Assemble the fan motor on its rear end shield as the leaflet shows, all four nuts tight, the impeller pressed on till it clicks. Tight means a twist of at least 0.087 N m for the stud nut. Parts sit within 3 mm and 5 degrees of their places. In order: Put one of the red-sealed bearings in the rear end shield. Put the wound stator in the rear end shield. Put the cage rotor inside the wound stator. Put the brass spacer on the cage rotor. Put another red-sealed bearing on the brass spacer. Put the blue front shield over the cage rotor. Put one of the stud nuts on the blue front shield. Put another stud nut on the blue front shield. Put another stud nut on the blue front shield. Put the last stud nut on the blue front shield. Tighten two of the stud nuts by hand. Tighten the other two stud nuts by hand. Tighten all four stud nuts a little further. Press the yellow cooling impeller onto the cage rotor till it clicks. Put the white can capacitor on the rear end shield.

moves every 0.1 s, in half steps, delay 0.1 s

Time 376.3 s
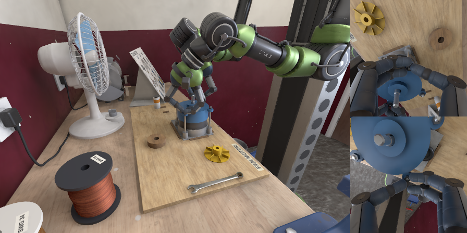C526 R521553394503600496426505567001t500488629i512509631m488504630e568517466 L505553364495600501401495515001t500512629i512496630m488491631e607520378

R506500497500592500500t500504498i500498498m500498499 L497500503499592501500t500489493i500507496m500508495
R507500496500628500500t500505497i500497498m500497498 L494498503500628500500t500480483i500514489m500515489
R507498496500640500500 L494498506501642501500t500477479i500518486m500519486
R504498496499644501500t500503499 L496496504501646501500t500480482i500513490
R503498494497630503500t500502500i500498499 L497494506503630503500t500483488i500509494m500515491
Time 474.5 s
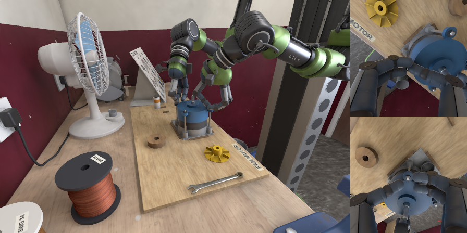C526 R501553387498600494535506593014t500484630i512515631m488515631e568517465 L525554371491599505416490553000t500508628i512498627m488490631e626522382

L501498501500524500500
Lt500489493i500503498m500512494
hold
Lt500488492i500504498m500513493
hold
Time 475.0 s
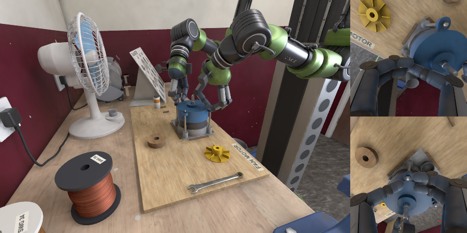C526 R500553387498600494535506593014t500484630i512515631m488515631e568517465 L525554371492599507427490567000t500508628i512499627m488490631e622522381

L503500500500502500500t500487491i500505497m500514492
L501500501500516500500
L501500501500530500500t500486490m500515491
L501500501500540500500
L501500501500542500500t500485489i500505496m500516490
L501500501500532500500
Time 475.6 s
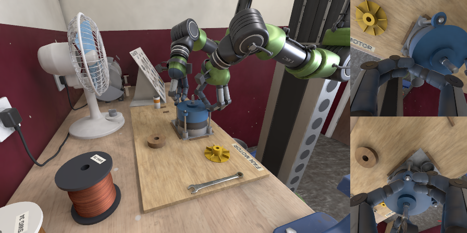C526 R501553387498600494535506593014t500484630i512515631m488515631e568517465 L525554371493600507437490577000t500508628i512500627m488490631e619522380

Lt500484488i500506496m500517490
hold
hold
Lt500483487i500507495m500518489
hold
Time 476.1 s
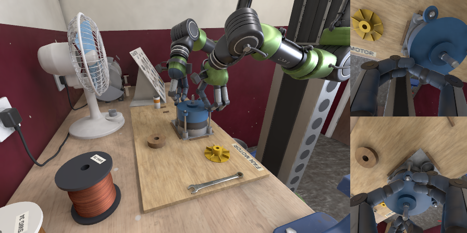C526 R501553387498600494535506593014t500484630i512515631m488515631e568517465 L525554371495600508448490585000t500508628i512501627m488490631e617522379

L503500500500504500500t500482486m500519488
L503500500500512500500
L501500501500520500500t500481485i500508494m500520487
L501500501500524500500
L501500501500522500500
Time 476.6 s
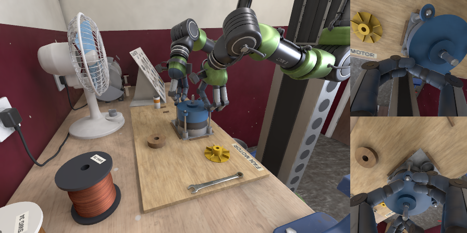C526 R501553387498600494535506593014t500484630i512515631m488515631e568517465 L525554371495600509454490588000t500508628i512501627m488489631e615521378

Lt500480484i500508493m500521486
hold
hold
Lt500479482i500509492m500522485
hold
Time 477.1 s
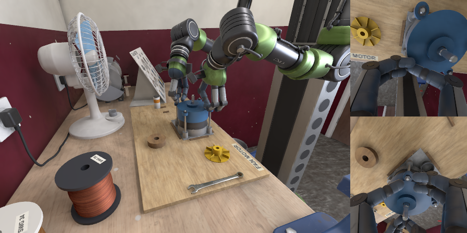C526 R501553387498600494535506593014t500484630i512515631m488515631e568517465 L525554372496600509461490592000t500507628i512502627m488489631e613521377

L503500500501502501500
L503500500501508501500t500478481i500510492m500523484
L503500500500514500500
L503500500500518500500t500477480i500510491m500524483
L501500501500520500500
hold
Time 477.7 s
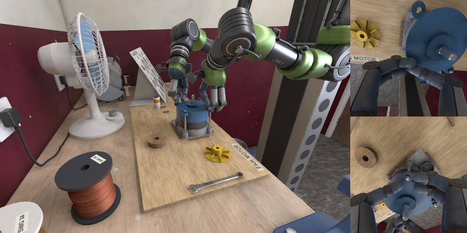C526 R500553387498600494535506593014t500484630i512515631m488515631e568517465 L525554372497599509467490594000t500507628i512502627m488489631e612521377

Lt500477479i500511490m500525482
L503500500
Lt500476478m500526481
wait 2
Lt500486490i500506495m500515492
Lt500501500i500501500m500501500
Lt500502500i500499500m500499500
Lt500503500i500497500m500497500
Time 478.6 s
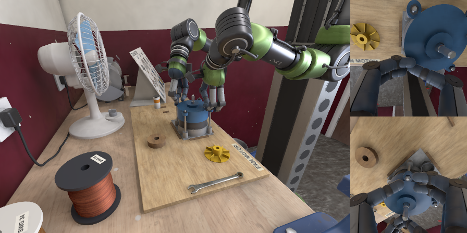C526 R501553387498600494535506593014t500484630i512515631m488515631e568517465 L525554372497599510473490596000t500508628i512502627m488490631e611521377

Lt500504500i500495500m500495500
Lt500503501i500490502m500498500
hold
Li500493501m500501500
L501498501t500503500i500493501m500498500
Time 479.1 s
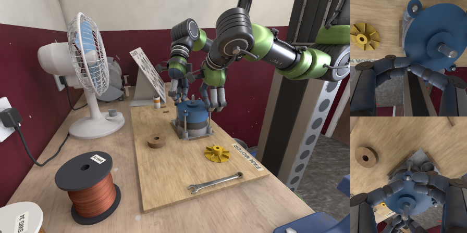C526 R501553387498600494535506594014t500484630i512515631m488515631e568517465 L525554372497599510473490596005t500512629i512493629m488487631e611521377

L503496500t500504500i500494501m500497500
L504494502m500498500
Li500497501
hold
L501498501
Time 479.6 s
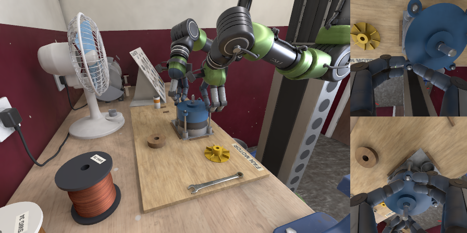C526 R501553387498600494535506593014t500484630i512515631m488515631e568517465 L525553372497599510473490596014t500516629i512486630m488485631e611521377

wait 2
L501498499500460500500t500499499i500501499m500502499
L501498499501424501500t500493496i500505498m500506497
L504498499501428501500t500497499i500502499m500503499
Lt500492496i500506498m500506497
Lt500503503i500498502m500498502
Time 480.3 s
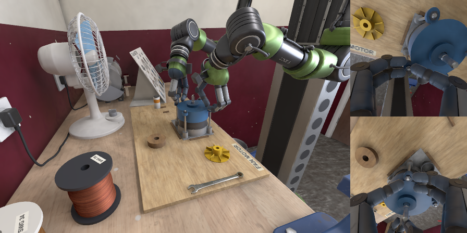C526 R501553387498600494535506593014t500484630i512515631m488515631e568517465 L525553371494599509443489581006t500512627i512488629m488489629e617522379

Lt500503503
hold
hold
L503502503t500498499i500502499m500502499
L503504503t500492495i500506497m500506497
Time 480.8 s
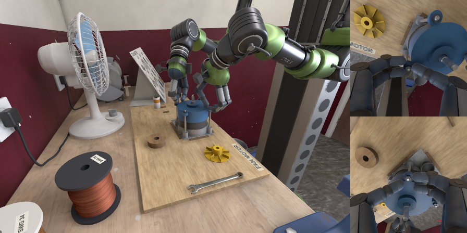C526 R500553387498600494535506593014t500484630i512515631m488515631e568517465 L525553371493599509440489579010t500514629i512487631m488487631e618522379

Lt500495500i500505500m500505500
Li500504501m500504501
Lt500503502i500503501m500499501
Lt500503501i500504500
Lt500491494i500507495m500508495
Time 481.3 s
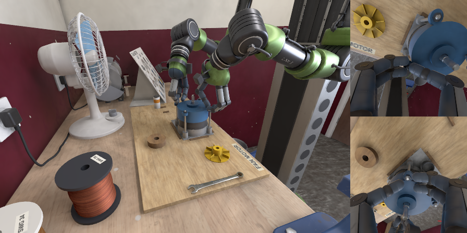C526 R501553387498600494535506594014t500484630i512515631m488515631e568517465 L525554371493599509440489579001t500510629i512493630m488490631e619522379

Lt500491494i500505496m500508496
Lt500492496i500502498m500507497
L501498501500502500500i500501500
L501498501500514500500t500493496m500508496
L501498501500530500500t500492495i500502499m500509495
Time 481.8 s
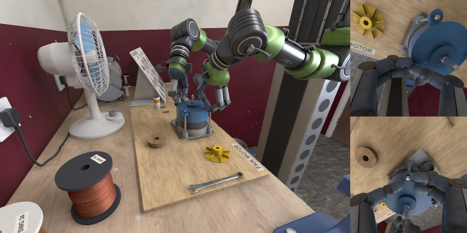C526 R501553387498600494535506593014t500484630i512515631m488515631e568517465 L525554371493599509441489580000t500508628i512497628m488490631e619522379

L500500503500540500500m500510495
L500500503500542500500
L501500501500530500500t500491494i500502499m500511495
L501500501500516500500i500503498m500511494
Lt500490493m500512494
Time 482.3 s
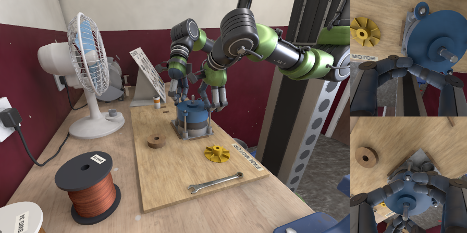C526 R500553387498600494535506593014t500484630i512515631m488515631e568517465 L525554371496599510463489592000t500508628i512498627m488490631e613521377

Lt500489493i500503498
Li500503498m500513493
Lt500488492
Li500504498
L503500500500506500500t500487491m500514492
L501500501500514500500
L503500503500522500500t500486490i500504497m500515491
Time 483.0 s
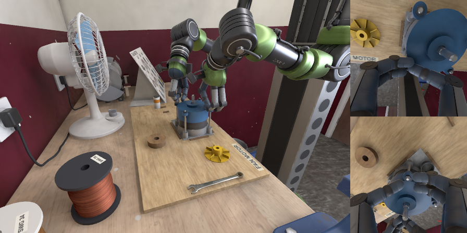C526 R501553387498600494535506593014t500484630i512515631m488515631e568517465 L525554371496599510465489593000t500508628i512500627m488490631e612521377

L503500503499524501500i500505497
L501500501500522500500
Lt500485489i500505496m500516490
hold
Lt500484489i500505496m500517490
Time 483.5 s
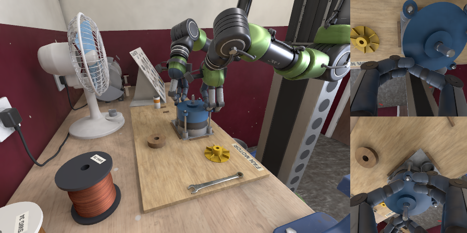C526 R500553387498600494535506593014t500484630i512515631m488515631e568517465 L525554372498599510479489597000t500508628i512500627m488489631e609521376

hold
Lt500483488i500506496m500518489
hold
L504500502499506501500t500483487i500507495m500519488
L504500502499512501500t500482486m500520488
L504500502500516500500
L504500502500516500500t500481485i500508494m500521487
hold
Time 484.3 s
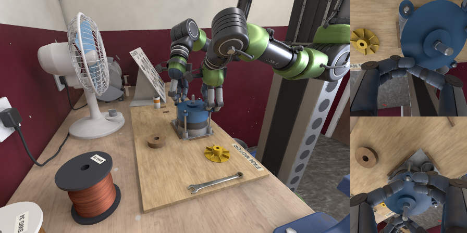C526 R500553387498600494535506593014t500484630i512515631m488515631e568517465 L524554372498599510484490598000t500507628i512501627m488489631e608520376

L504500502501506501500
Lt500481484i500508493m500522485
hold
Lt500480483i500509493m500523485
hold
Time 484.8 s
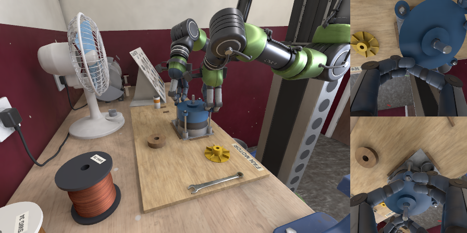C526 R501553387498600494535506593014t500484630i512515631m488515631e568517465 L525554372498599511489489599000t500507628i512501627m488489631e607520375

L501498501
Lt500479482i500510492m500524484
hold
Lt500478481m500525483
Lt500486489i500506495m500516491
Lt500497498i500501499m500503499
Lt500501500i500499500m500499500
Lt500503500i500497500m500497500
Lt500504500i500497500m500496500
Li500496500m500496500
Li500491502m500499500
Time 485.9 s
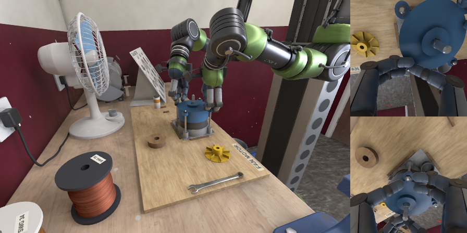C526 R501553387498600494535506593014t500484630i512515631m488515631e568517465 L525554372498599511489489599000t500510628i512499627m488487631e607520375

Lt500501501m500501500
Lt500504501i500491502m500499500
L506498500499500499500t500504501i500493502
L506496500
Li500497501
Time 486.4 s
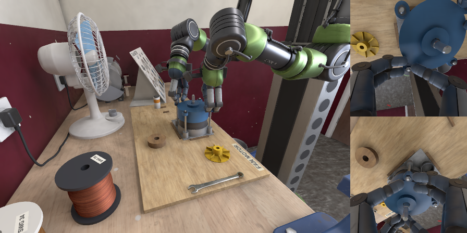C526 R501553387498600494535506593014t500484630i512515631m488515631e568517465 L525554372498599511489489599010t500514629i512489629m488486631e607520375

Lt500501500
Li500499500
Li500499500
hold
Rt500499500i500501500m500501500 L503498503
R504488504500496500500 L503484503500494500500
R507478510500488500500 L501468501500488500500t500501500i500499500m500499499
